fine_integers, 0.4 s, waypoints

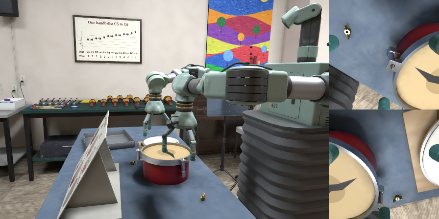R 538 -325 164, 1 0 -100, -74 -67 0, 119, tips 0 -68 147, 59 34 147, -58 34 147. L 480 -40 165, 0 0 -100, 95 -32 0, 119, tips 0 67 147, 59 -34 147, -59 -34 147. Base. Camera 722 730 462, -21 -96 -18, -98 21 2
53788,-32468,16364,28724,-12720,92,11944,0,-6812,14698,5867,3383,14687,-5810,3398,14694,47975,-4035,16451,25528,18281,8,11935,0,6738,14705,5877,-3412,14714,-5864,-3379,14691,0,0,0

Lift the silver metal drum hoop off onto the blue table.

53686,-32503,16108,28642,-12921,77,12003,0,-6840,14692,5918,3399,14678,-5849,3434,14685,47919,-4180,16083,25474,18379,4,11979,0,6754,14701,5905,-3440,14707,-5892,-3407,14685,-4,8,0
